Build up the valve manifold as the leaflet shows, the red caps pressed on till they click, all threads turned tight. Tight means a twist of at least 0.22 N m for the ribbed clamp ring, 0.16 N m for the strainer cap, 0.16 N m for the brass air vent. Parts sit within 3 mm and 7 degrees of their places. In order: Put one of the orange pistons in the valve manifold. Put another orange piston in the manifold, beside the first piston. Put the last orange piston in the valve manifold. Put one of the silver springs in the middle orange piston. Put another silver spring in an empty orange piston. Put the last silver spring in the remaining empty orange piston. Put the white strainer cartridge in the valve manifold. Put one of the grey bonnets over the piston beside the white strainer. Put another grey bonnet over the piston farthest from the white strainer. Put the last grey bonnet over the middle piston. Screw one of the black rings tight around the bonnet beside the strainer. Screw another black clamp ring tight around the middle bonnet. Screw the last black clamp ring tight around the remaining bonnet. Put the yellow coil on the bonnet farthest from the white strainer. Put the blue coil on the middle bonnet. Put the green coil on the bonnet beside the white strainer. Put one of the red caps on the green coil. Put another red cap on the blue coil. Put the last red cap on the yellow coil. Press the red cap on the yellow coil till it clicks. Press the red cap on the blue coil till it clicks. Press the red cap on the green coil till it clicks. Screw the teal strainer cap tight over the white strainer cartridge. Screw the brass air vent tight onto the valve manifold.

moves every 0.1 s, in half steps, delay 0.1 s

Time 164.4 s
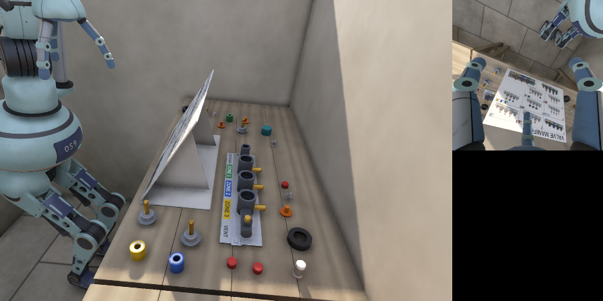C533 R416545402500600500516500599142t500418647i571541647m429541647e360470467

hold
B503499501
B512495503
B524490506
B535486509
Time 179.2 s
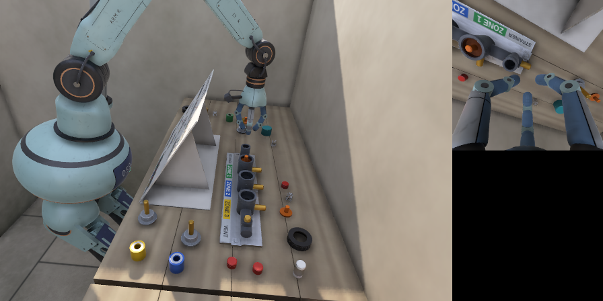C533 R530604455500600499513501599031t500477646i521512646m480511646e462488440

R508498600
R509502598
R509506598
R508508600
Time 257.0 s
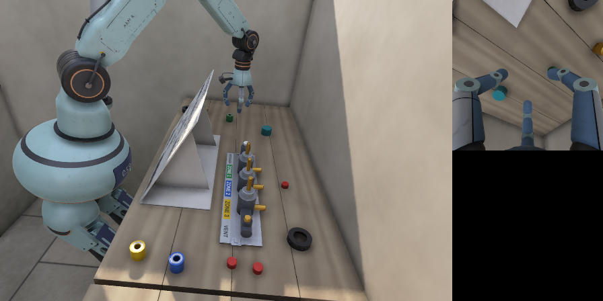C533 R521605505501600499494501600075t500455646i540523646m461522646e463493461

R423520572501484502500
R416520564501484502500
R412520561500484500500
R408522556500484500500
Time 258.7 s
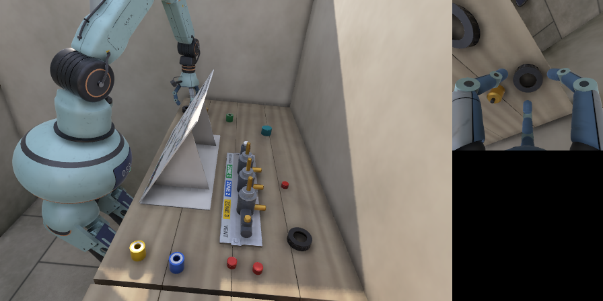C533 R468622540501600500462500593075t500455646i540523646m461522646e447495484

R502514499
R500520500
R500524500
R500520500
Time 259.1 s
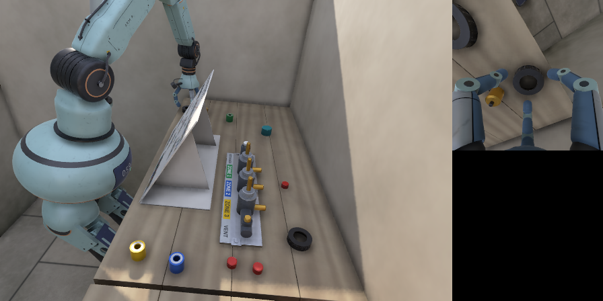C533 R469625540501600500462500593075t500455646i540523646m461522646e448497485

R500514500
R500508500
hold
hold
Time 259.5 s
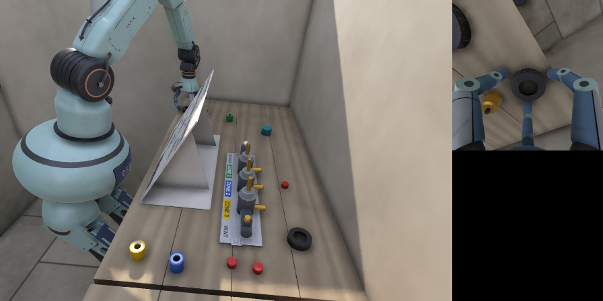C533 R469628540501600500462500593075t500455646i540523646m461522646e449498487

hold
Rt500512500i490494500m510494500
hold
Rt500511500i490494500m510494500
Rt500504499i494497499m506497499
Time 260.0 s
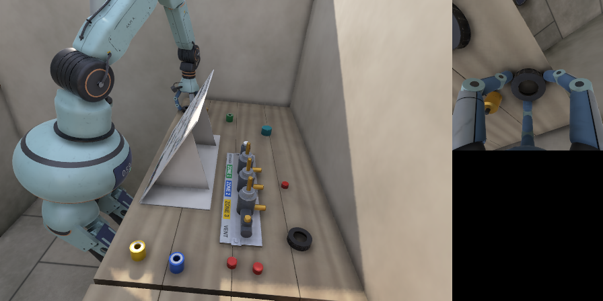C533 R469628540501600500462500593057t500464646i532518646m468518646e449498487

Rt500511497i486492496m514492496
Rt500518494i477487491m523487491
R500492500t500519493i475486489m524486489
R500480500m523487490
R506466498500498500500
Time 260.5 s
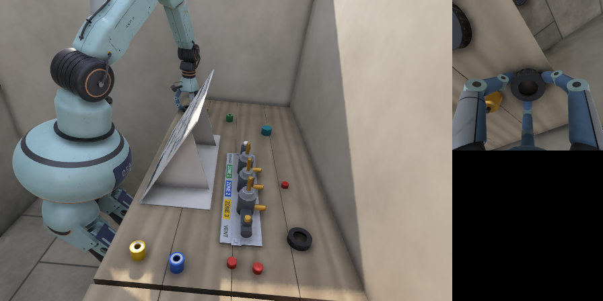C533 R469627540501600500462500593051t500467646i530517646m471516646e449498487

R515458494500496500500i477486490
R533456485500494500500
R554456474500490500500
R572458465500486500500
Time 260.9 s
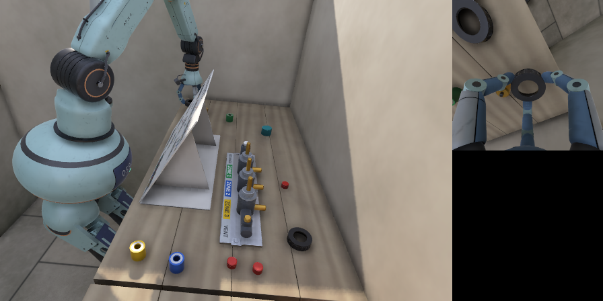C533 R474618537501600500459500591051t500467646i530517646m471516646e448494482

R583462456500484500500
R589466449500484500500
R590470444498484501500
R586472441498482501500
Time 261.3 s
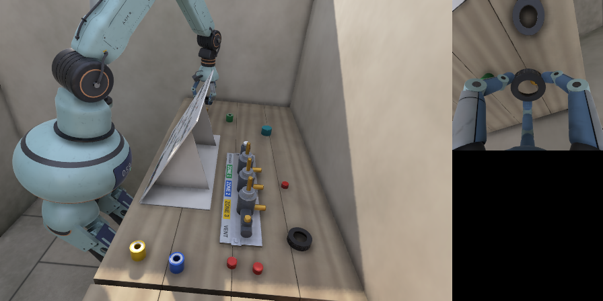C533 R492610527500600501448500586051t500467646i530517646m471516646e452491473

R580476437499482498500
R577476430499482498500
R571478424500484500500
R566480417500484500500
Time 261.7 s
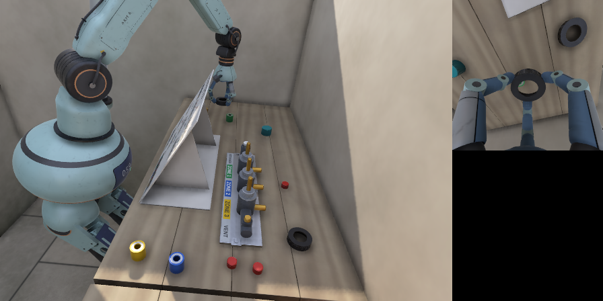C533 R509604512500600500437500578051t500467646i530517646m471516646e457490465

R557480412499482498500
R545480409499482498500i477485490
R537482403497482499500
R527482401497482499500
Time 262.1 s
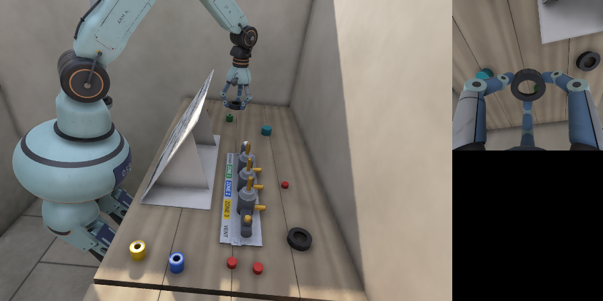C533 R521600493500600501428500569051t500467646i530517646m471516646e459488456

R519482397500484500500
R513484398500484500500
R509486395497482499500
R505486395497482499500
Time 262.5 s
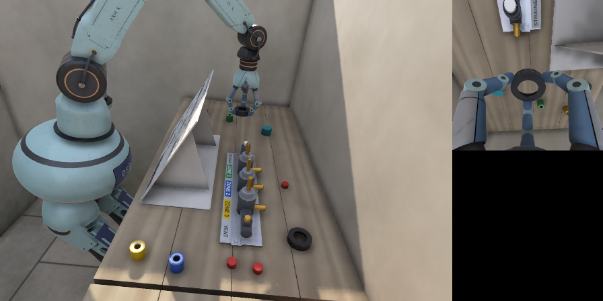C533 R525596470500600501419500559051t500467646i530517646m471516646e457485446

R503488395498482501500
R503490395498482501500
R503494395500484500500
R504498397500484500500
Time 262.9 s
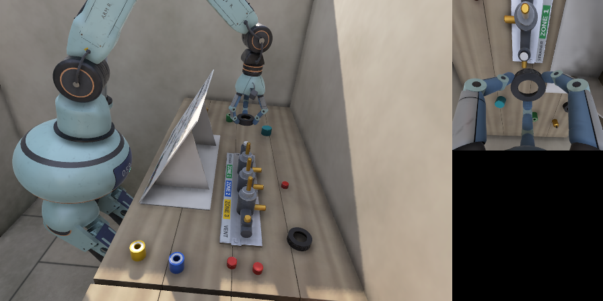C533 R526594447500600500412500548051t500467646i530517646m471516646e454482438

R505502399498484501500
R505510412497484499500
R505518433497488499500
R504528455498492501500
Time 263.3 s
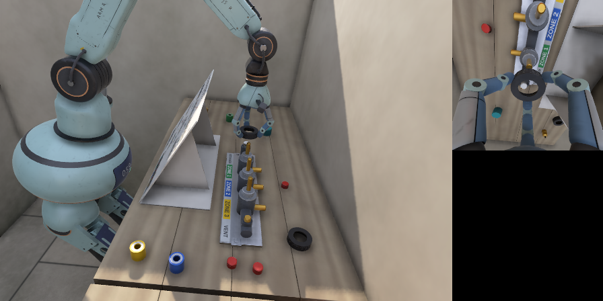C533 R527595427501600500407500537051t500467646i530517646m471516646e455482431

R502540478
R501546491
R499546498
R500532500
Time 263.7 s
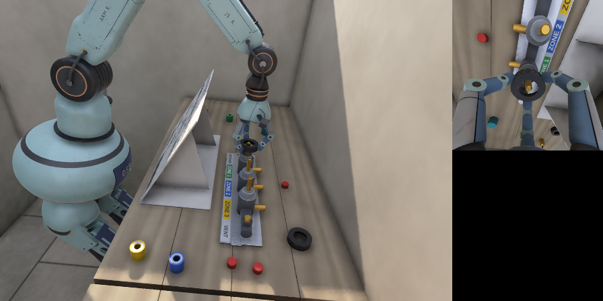C533 R527604422500600500406500535051t500467646i530517646m471516646e459485429

R501514502
hold
Rt500518494i477484490
hold
hold
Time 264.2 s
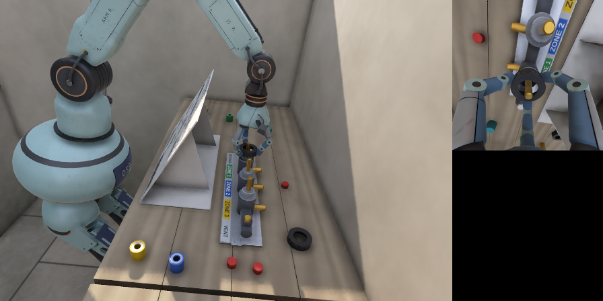C533 R527607422500600500406500535051t500467646i530517646m471516646e462487429

R500504500
R502510499
R502520499
R502528499
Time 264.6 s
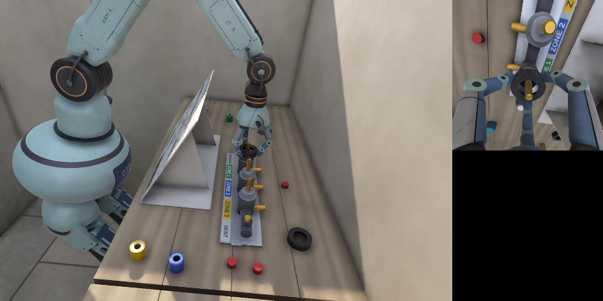C533 R527608422500600500406500535051t500467646i530517646m471516646e462487429

R500524500
R500514500
R500506500
hold
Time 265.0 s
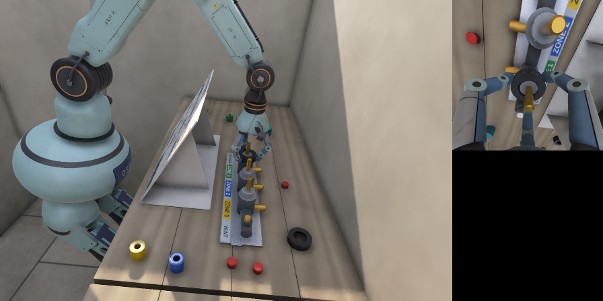C533 R527612422500600500406500535051t500467646i531517646m472517646e465489429

hold
R502502499500524500500
R502502499500554500500
R502502499500580500500
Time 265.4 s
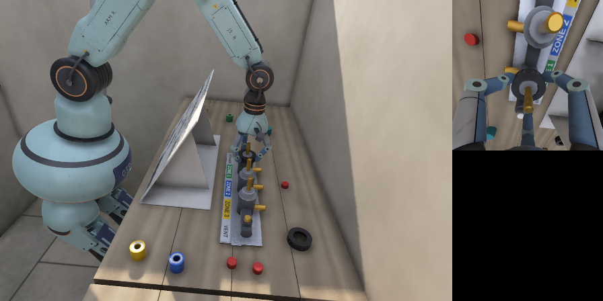C533 R527613422500600499409500541051t500467646i531517646m472517646e465489429

R502502499500598500500
R500502500500608500500
R500502500502610499500
R500502500502608499500t500517494i475485489m521486490
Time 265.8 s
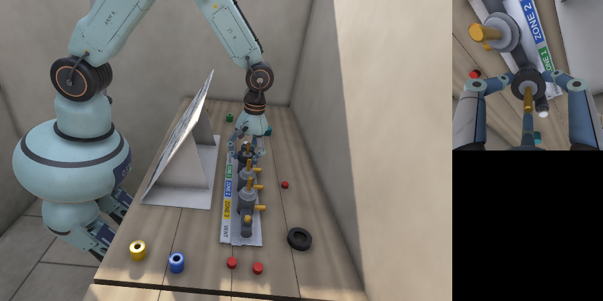C533 R527613422500600499455501589051t500467646i531516646m472517646e465489429

R500502500500608500500
R501502502500608500500
R501502502500610500500
R500502500500610500500
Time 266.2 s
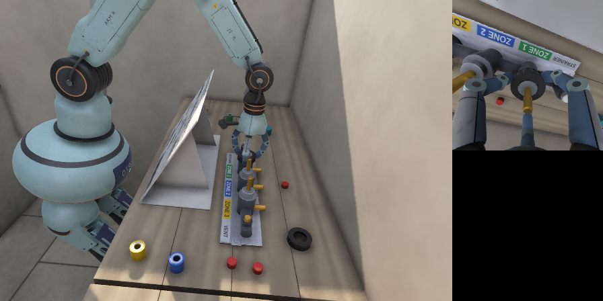C533 R527613422500600499533500594051t500466646i531516646m472516646e465489429

R501502502502608499500
R501502502502610499500
R501500502500610500500i476487490
R501502502500608500500
